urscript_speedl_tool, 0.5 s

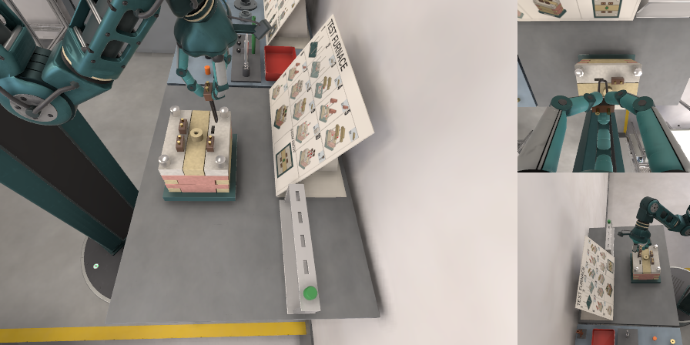R -72 338 403, 0 100 -1, -49 -1 -87, 13, tips 0 -11 151, 9 5 151, -19 11 153. Base. Camera 605, 4 85 53, 100 -5 0

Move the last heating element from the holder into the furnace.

speedl(in_tool([-0.015, -0.006, 0.049, 0.00, 0.00, 0.00]), a=5)
rq_move(254)
set_thumb([0.000, 0.000, 0.000])
set_index([0.000, 0.000, 0.000])
set_middle([0.000, 0.000, 0.000])
set_base([0.000, 0.000, 0.000])
